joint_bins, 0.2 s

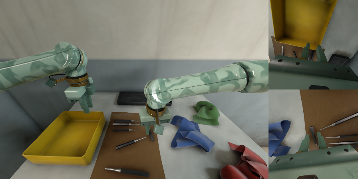R joints 129 24 -112 111 131 -85 98, 467 -77 881, 0 0 -100, -14 99 0, 28. L joints 119 43 -86 104 146 -125 15, 517 200 971, 0 0 -100, 100 0 0, 24. Torso joints 189. Base. Head 0 32. Camera 226 0 1243, 85 0 -52, 0 -100 0

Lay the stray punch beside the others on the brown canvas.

128 128 128 129 127 129 129 64 128 128 128 128 128 128 128 56 128 128 128 128 128 128
